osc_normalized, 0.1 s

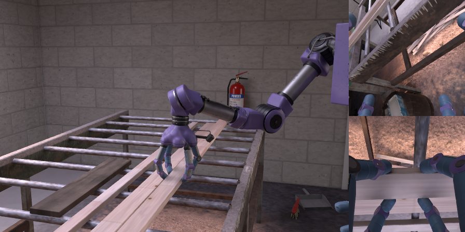R 701 -331 885, 6 -1 -100, 100 -4 6, 73, tips 0 -47 179, 44 -3 178, -3 46 178, -46 3 178. L 649 332 901, 70 -59 -40, -65 -76 -2, 195, tips 0 110 179, 110 0 179, 0 -110 179, -110 0 179. Camera 1336 736 1323, -50 -85 -18, -86 51 -1

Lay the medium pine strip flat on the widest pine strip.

[0.040, -0.055, -0.001, 0.000, 0.000, 0.000, 0.41, 0.000, 0.000, 0.000, 0.000, 0.000, 0.000, 0.000, 0.000, 0.000, 0.000, 0.000, 0.000, 0.000, 0.000, 0.000, 0.000, 0.000, 0.000, -1.00, 0.000, 0.000, 0.000, 0.000, 0.000, 0.000, 0.000, 0.000, 0.000, 0.000, 0.000, 0.000]
